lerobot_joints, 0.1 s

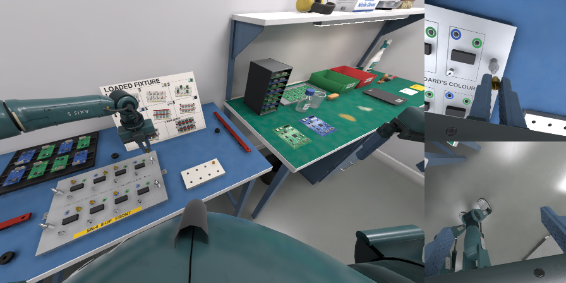R joints 101 103 -79 124 -79 110 -135, 266 -446 269, 0 0 -100, -39 -92 1, 110. L joints 94 40 -108 88 -86 74 -113, 512 216 104, 0 0 -100, 34 -94 0, 11. Torso joints 453. Base. Camera 109 -8 533, 70 -7 -72, -10 -99 0
{"right_j1.pos": 101.0, "right_j2.pos": 103.0, "right_j3.pos": -78.7, "right_j4.pos": 124.1, "right_j5.pos": -79.4, "right_j6.pos": 109.8, "right_j7.pos": -134.6, "right_grip.pos": 100, "left_j1.pos": 94.2, "left_j2.pos": 40.1, "left_j3.pos": -108.3, "left_j4.pos": 87.9, "left_j5.pos": -86.0, "left_j6.pos": 74.5, "left_j7.pos": -113.2, "left_grip.pos": 10, "t1.pos": 453.4, "forward.pos": 0.0, "left.pos": 0.0, "turn_left.pos": 0.0}

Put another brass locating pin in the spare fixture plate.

{"right_j1.pos": 101.1, "right_j2.pos": 102.9, "right_j3.pos": -78.6, "right_j4.pos": 124.1, "right_j5.pos": -79.4, "right_j6.pos": 110.0, "right_j7.pos": -134.5, "right_grip.pos": 100, "left_j1.pos": 91.0, "left_j2.pos": 42.2, "left_j3.pos": -109.4, "left_j4.pos": 82.7, "left_j5.pos": -86.4, "left_j6.pos": 71.8, "left_j7.pos": -120.3, "left_grip.pos": 0, "t1.pos": 452.9, "forward.pos": -0.2, "left.pos": 0.1, "turn_left.pos": 0.0}
